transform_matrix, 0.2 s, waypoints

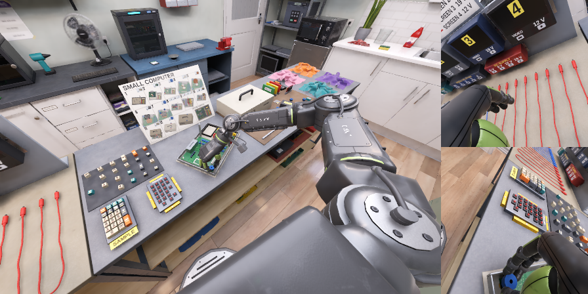R 429 -170 37, -1 0 -100, 5 100 0, 13, tips 15 29 124, 24 56 125, 6 57 126, -10 43 56, -22 42 51. L 349 470 219, 0 0 -100, -82 -57 1, 96, tips 15 12 123, 21 -106 124, 4 -106 125, -13 -107 122, -28 -104 102. Base. Head -28 48. Camera 91 -36 570, 59 -32 -74, -47 -88 0
right matrix: -0.999 0.046 -0.012 0.429 0.046 0.999 0.002 -0.170 0.012 0.001 -1.000 0.037; gripper: 0.013; thumb: 0.015 0.029 0.124; index: 0.024 0.056 0.125; middle: 0.006 0.057 0.126; ring: -0.010 0.043 0.056; little: -0.022 0.042 0.051
left matrix: 0.567 -0.824 -0.004 0.349 -0.824 -0.567 -0.003 0.470 0.000 0.005 -1.000 0.219; gripper: 0.096; thumb: 0.015 0.012 0.123; index: 0.021 -0.106 0.124; middle: 0.004 -0.106 0.125; ring: -0.013 -0.107 0.122; little: -0.028 -0.104 0.102
base: 0.000 0.000 0.000
head: -0.490 0.837

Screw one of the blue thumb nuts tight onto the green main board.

right matrix: -0.990 -0.144 -0.005 0.430 -0.144 0.990 -0.005 -0.171 0.006 -0.004 -1.000 0.037; gripper: 0.014; thumb: 0.015 0.027 0.124; index: 0.025 0.058 0.125; middle: 0.006 0.059 0.126; ring: -0.010 0.043 0.055; little: -0.021 0.041 0.052
left matrix: 0.567 -0.824 -0.003 0.349 -0.824 -0.567 -0.003 0.470 0.000 0.004 -1.000 0.219
